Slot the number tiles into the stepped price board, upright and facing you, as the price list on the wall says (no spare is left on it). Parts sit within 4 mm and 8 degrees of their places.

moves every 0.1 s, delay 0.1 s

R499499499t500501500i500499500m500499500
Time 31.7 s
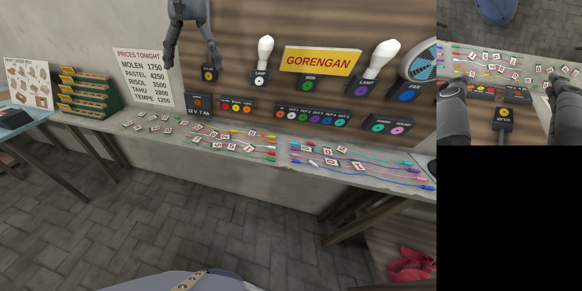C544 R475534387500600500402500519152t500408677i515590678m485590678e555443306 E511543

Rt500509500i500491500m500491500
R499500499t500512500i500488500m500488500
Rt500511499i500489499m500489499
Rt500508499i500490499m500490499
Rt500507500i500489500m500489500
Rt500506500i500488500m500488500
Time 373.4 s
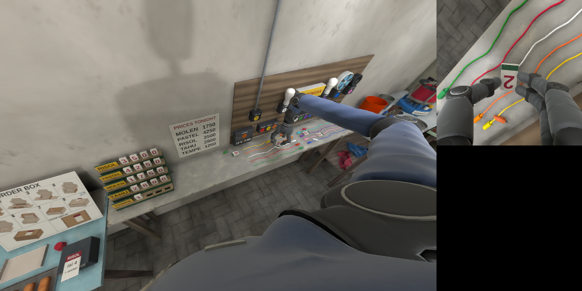C550 R611708436500600500409500541028t500473676i515524677m485523678e651591341 E479549

B499544499
B499537499
B499531500
B500524500
B500516500
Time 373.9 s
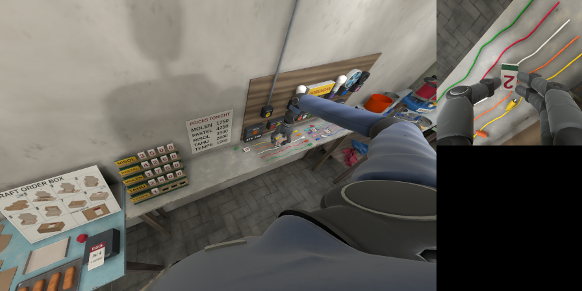C550 R612708436500600500409500541028t500473676i515524677m485523678e651591341 E479549

B500508500
hold
hold
hold
hold
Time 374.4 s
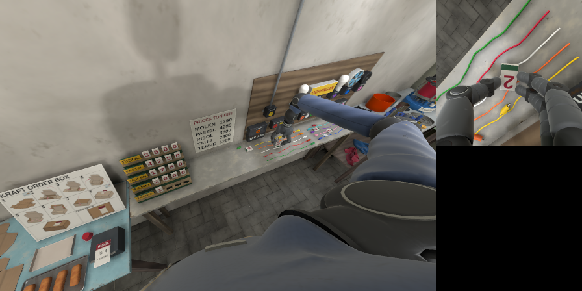C550 R611709436500600500409500541028t500473676i515524677m485523678e650591341 E479549

R497496498
R493496495501499501500
R488495491503497501500
R477493485505495503500
R465490478507493505500
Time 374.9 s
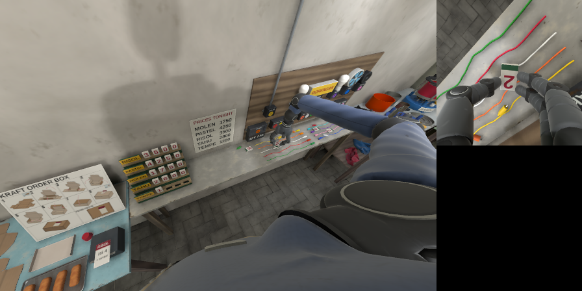C550 R608708434499600502408498539028t500473676i515524677m485523678e652590339 E479549

R454489472510491506500
R449488468512489507500
R446489465512489507500
R446490465513489507500
R446491464513489508500
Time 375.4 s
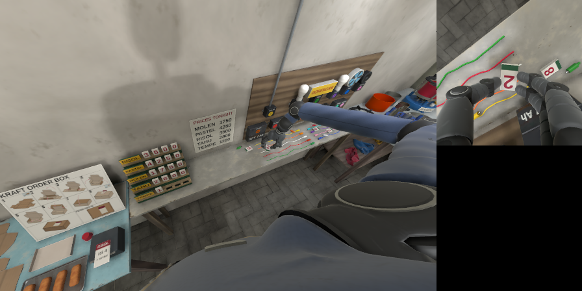C550 R585703421488598518404485521028t500473676i515524677m485523678e662584328 E479549

R447492463514489508500
R447493463514490507500
R447494463514490507500
R446496463514490507500e505501491
R447497463515491507500e503505493
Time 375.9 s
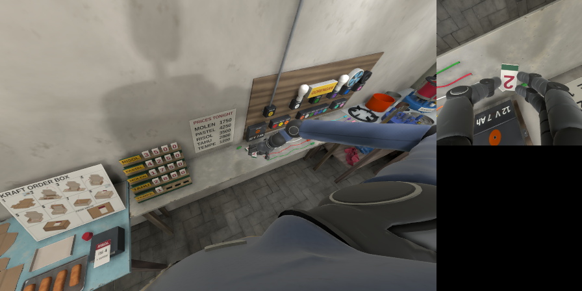C550 R556699403472589538404471497028t500473676i515524677m485523678e668581321 E479549

R446498463515492508500
R446499463514492508500
R446500464514492507500
R447501465515493507500
R446502465515494506500
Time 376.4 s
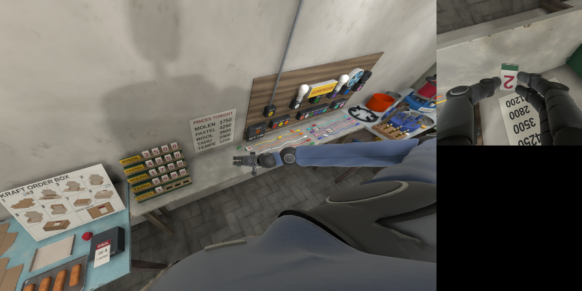C550 R528698385456573552410464475028t500473676i515524677m485523678e667591318 E479549

R445502466515495506500
R445503468514496505500
R444502469514497505500e467570484
R444501470514498504500e461569484
R446500472515499503500e457569479
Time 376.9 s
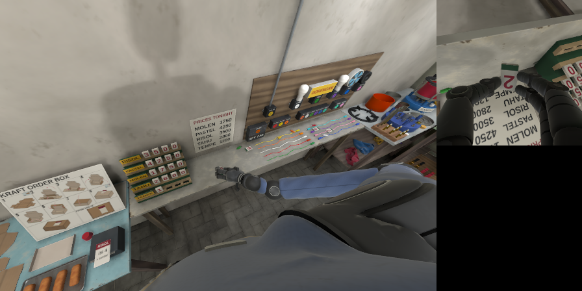C550 R499699368444554563417464458028t500473676i515524677m485523678e655624312 E479549

R449500474514501502500e454568473
R452501475514502502500e451565469
R453501476514503501500e449560466
R454501476513504501500e446555465
R454501476513504500500e445550465
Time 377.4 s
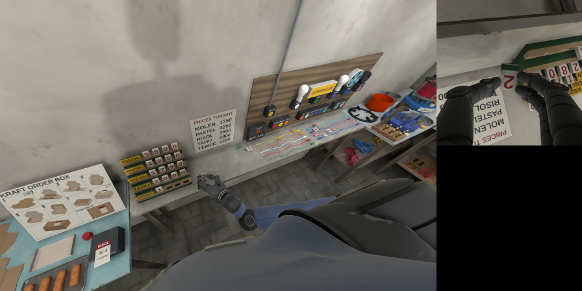C550 R473699355443535574418472450028t500473676i515524677m485523678e630659298 E479549

R454500477514504500500e443546465
R454500477514505500500e441540466
R454499478513506500500e438535467
R452501479513507499500e434531468
R451502481514508499500e431527470
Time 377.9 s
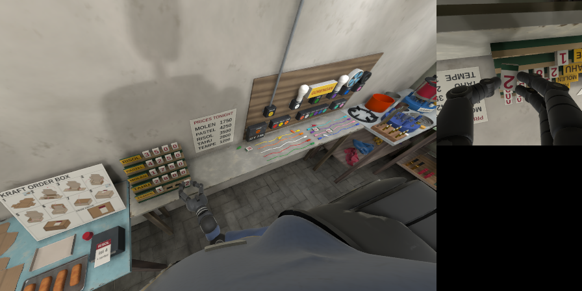C550 R449699344449516585414484452028t500473676i515524677m485523678e599682280 E479549

R452502486514507500500t500514496i500490497m500488496e435522465
R456504492512506500500e442517456
R468505499508505499500e457510466
R480504504504503499500e474504486
R490503507
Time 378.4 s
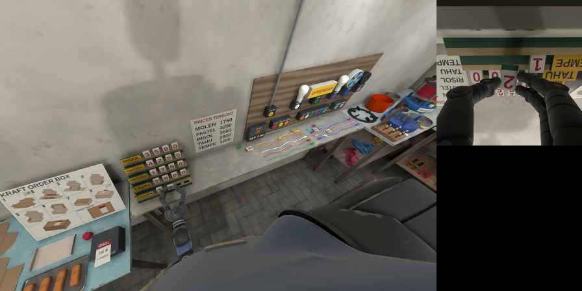C550 R427701339460497592408494460028t500473676i515524677m485523678e568693261 E479549

R495502505
R498501502
hold
hold
hold
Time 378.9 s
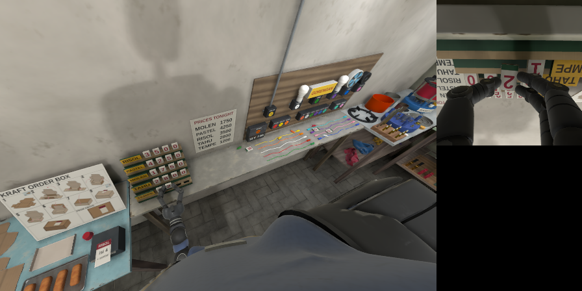C550 R424703341461496592408495461028t500473676i515524677m485523678e564693261 E479549

hold
hold
hold
R499499499
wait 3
R499500500501500499500
R498501501
R498501502501500498500
R498500502501500498500
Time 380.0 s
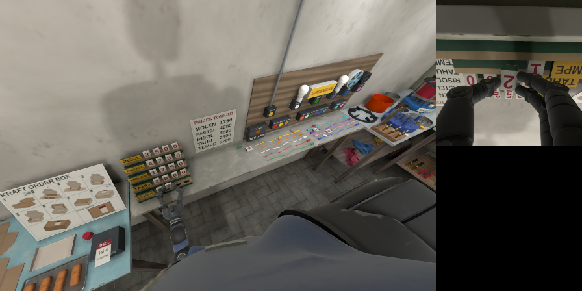C550 R424703342461496592408496461028t500473676i515524677m485523678e564693262 E479549

R498501502
R498502501
R499503500
R500503499
R500503499
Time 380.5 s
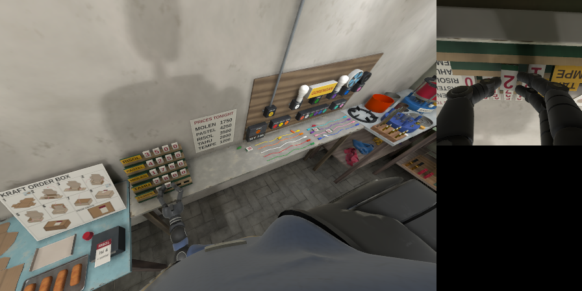C550 R423704343461495592408498461028t500473676i515524677m485523678e563693262 E479549

hold
R499501499
R499501499
R499503499
R500504499
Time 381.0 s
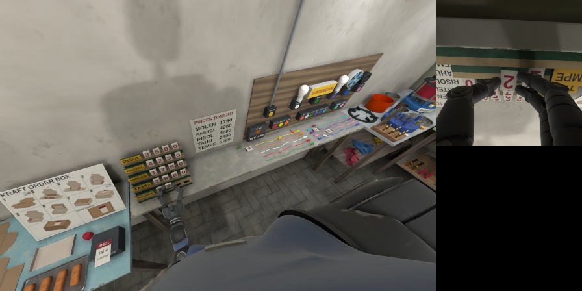C550 R423706343461496592408498461028t500473676i515524677m485523678e563693262 E479549

R500504499
R499504499t500512496i500491497m500490497
R499503499t500506499i500496499m500495499
Rt500499500i500501500m500501500
Rt500498500i500502500m500502500
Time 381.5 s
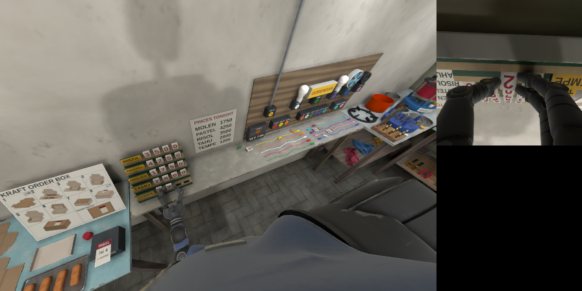C550 R423708343461495592408498461029t500472676i515524677m485523678e562693262 E479549

Ri500503500m500502500
Ri500502500
hold
hold
R500499496i500502501
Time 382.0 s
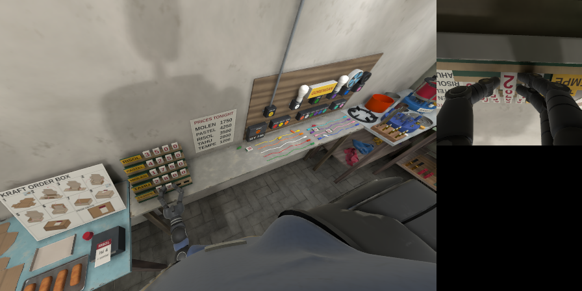C550 R423708343461496592408498461033t500470676i515525677m485525678e562693262 E479549

R502498493
R507498491500500499500i500502500
R513498490500499498500t500498500i500505500m500503500
R525497492499496497500t500497500i500504500m500506500
R536496497497493495500
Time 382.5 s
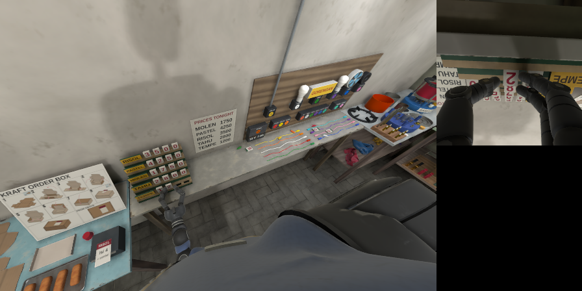C550 R427708340460496592408499460034t500470676i515528678m485526678e566693260 E479549

R543498504496491494500e568485507
R545498510496490493500t500499500i500501500e571481503
R544498513496490492500e570476515
R543498516496490492500
R543499519495490492500
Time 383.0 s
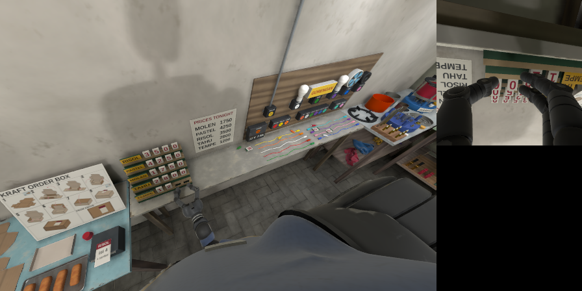C550 R447707343447509584416506446041t500467676i515531678m485531678e599684265 E479549

R543498520495490492500
R543497521496490492500
R543497521496490492500
R544497522496490491500e557442545
R545496522496490491500
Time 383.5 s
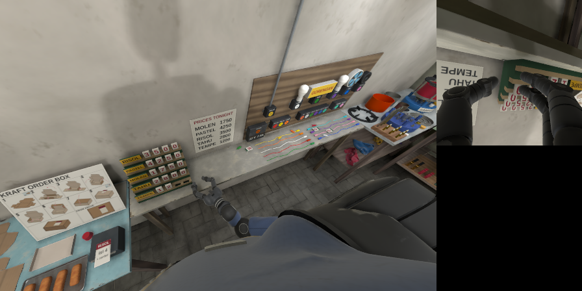C550 R470707354435524572428512432042t500467676i515531678m485531678e631663285 E479549

R546496524496490490500
R546496525497490490500
R548496526497490489500
R551496527496490488500
R554496529495490488500
